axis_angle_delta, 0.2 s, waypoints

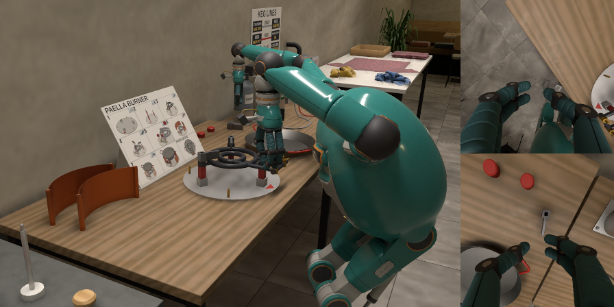R 399 -660 144, 0 0 -100, -11 -99 0, 23, tips 0 -21 145, 12 19 146, -12 19 146. L 380 355 239, -2 4 -100, 36 -93 -4, 20, tips 0 19 146, 12 -18 147, -12 -19 146. Base. Camera 516 1416 650, -4 -94 -34, -100 4 1

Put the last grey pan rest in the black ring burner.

right position: -0.1 -1.0 -4.5; rotation: -0.02 -0.04 -1.00 7.9; gripper: 2.3; thumb: 0.0 0.0 0.0; index: 0.0 0.0 0.0; middle: 0.0 0.1 0.0
left position: 0.0 0.0 0.0; gripper: 2.0; thumb: 0.0 0.0 -0.1; index: 0.0 0.0 0.0; middle: 0.0 0.1 0.0
